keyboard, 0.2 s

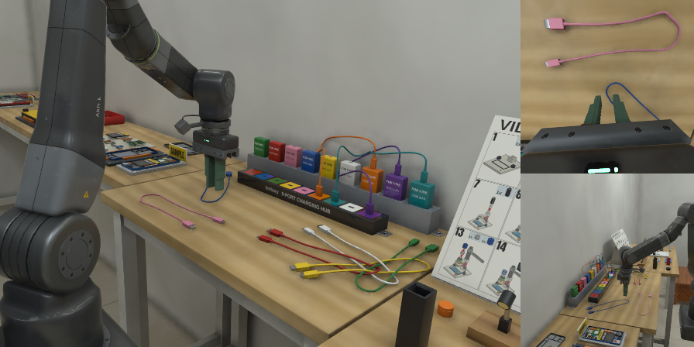R -93 340 1009, 0 100 0, -72 0 70, 21. Base. Camera 385, 1 29 96, 100 -4 0

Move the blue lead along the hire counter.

> d3 f11 w5 q6
